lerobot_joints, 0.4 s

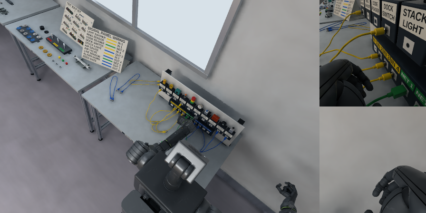R joints -11 55 33 113 84 -43 62, 506 -402 388, 56 79 -26, 82 -58 0, 14, tips 14 21 90, 15 58 92, 5 36 63, -8 34 55, -18 33 50. L joints 27 1 -9 74 -35 -77 114, 638 264 85, 59 -4 -81, 2 -100 6, 13, tips 14 -21 91, 14 -57 92, 5 -37 63, -9 -34 55, -18 -33 50. Torso joints 799. Base. Camera -248 -58 1390, 51 33 -79, 67 -73 13
{"right_j1.pos": -11.2, "right_j2.pos": 55.2, "right_j3.pos": 33.4, "right_j4.pos": 113.3, "right_j5.pos": 83.7, "right_j6.pos": -42.8, "right_j7.pos": 61.8, "right_grip.pos": 17, "right_thumb_x.pos": 14.0, "right_thumb_y.pos": 20.8, "right_thumb_z.pos": 90.2, "right_index_x.pos": 14.6, "right_index_y.pos": 58.0, "right_index_z.pos": 91.9, "right_middle_x.pos": 5.0, "right_middle_y.pos": 36.4, "right_middle_z.pos": 62.8, "right_ring_x.pos": -8.5, "right_ring_y.pos": 33.8, "right_ring_z.pos": 55.5, "right_little_x.pos": -18.3, "right_little_y.pos": 32.8, "right_little_z.pos": 50.2, "left_j1.pos": 27.4, "left_j2.pos": 1.2, "left_j3.pos": -8.5, "left_j4.pos": 74.2, "left_j5.pos": -35.0, "left_j6.pos": -76.6, "left_j7.pos": 113.5, "left_grip.pos": 16, "left_thumb_x.pos": 14.3, "left_thumb_y.pos": -21.3, "left_thumb_z.pos": 90.6, "left_index_x.pos": 14.3, "left_index_y.pos": -56.8, "left_index_z.pos": 91.8, "left_middle_x.pos": 4.7, "left_middle_y.pos": -36.9, "left_middle_z.pos": 62.8, "left_ring_x.pos": -8.7, "left_ring_y.pos": -33.9, "left_ring_z.pos": 55.5, "left_little_x.pos": -18.0, "left_little_y.pos": -33.2, "left_little_z.pos": 50.1, "t1.pos": 799.2, "forward.pos": 0.0, "left.pos": 0.0, "turn_left.pos": 0.0}

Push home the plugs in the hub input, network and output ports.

{"right_j1.pos": -11.2, "right_j2.pos": 55.2, "right_j3.pos": 33.3, "right_j4.pos": 113.3, "right_j5.pos": 83.6, "right_j6.pos": -42.7, "right_j7.pos": 61.8, "right_grip.pos": 17, "right_thumb_x.pos": 14.3, "right_thumb_y.pos": 20.1, "right_thumb_z.pos": 90.3, "right_index_x.pos": 14.6, "right_index_y.pos": 58.0, "right_index_z.pos": 91.9, "right_middle_x.pos": 5.0, "right_middle_y.pos": 36.4, "right_middle_z.pos": 62.7, "right_ring_x.pos": -8.5, "right_ring_y.pos": 33.8, "right_ring_z.pos": 55.3, "right_little_x.pos": -18.1, "right_little_y.pos": 32.8, "right_little_z.pos": 50.3, "left_j1.pos": 33.0, "left_j2.pos": -2.4, "left_j3.pos": -14.7, "left_j4.pos": 64.4, "left_j5.pos": -33.1, "left_j6.pos": -76.8, "left_j7.pos": 122.7, "left_grip.pos": 11, "left_thumb_x.pos": 14.3, "left_thumb_y.pos": -23.3, "left_thumb_z.pos": 90.6, "left_index_x.pos": 14.6, "left_index_y.pos": -54.5, "left_index_z.pos": 91.9, "left_middle_x.pos": 5.8, "left_middle_y.pos": -36.9, "left_middle_z.pos": 62.8, "left_ring_x.pos": -7.7, "left_ring_y.pos": -33.9, "left_ring_z.pos": 55.4, "left_little_x.pos": -18.0, "left_little_y.pos": -32.2, "left_little_z.pos": 50.1, "t1.pos": 799.3, "forward.pos": 0.0, "left.pos": 0.0, "turn_left.pos": 0.0}
